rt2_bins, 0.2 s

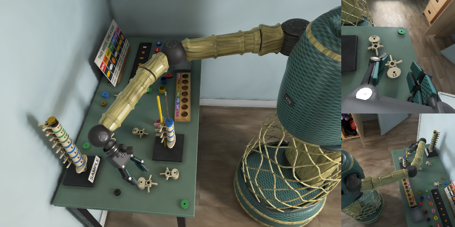R 854 34 93, -42 46 -78, 73 69 1, 59. Base. Camera 800 554 1063, -13 -63 -77, -96 28 -7

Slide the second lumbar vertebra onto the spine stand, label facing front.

0 127 129 119 130 131 139 122 128 128 128
